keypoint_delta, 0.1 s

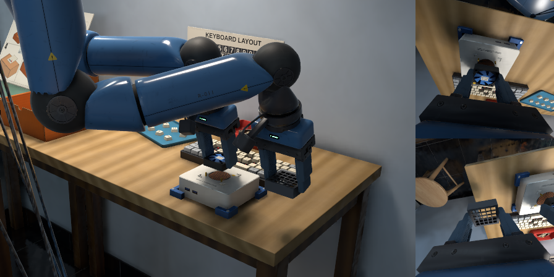R 153 385 823, 19 95 25, -79 0 62, 58. L 36 403 954, 20 95 24, -78 0 62, 49. Base. Camera 491, 1 36 93, 100 -3 0

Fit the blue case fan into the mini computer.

R500500500489500509512500491 L502512500509500492487501510 B500500500
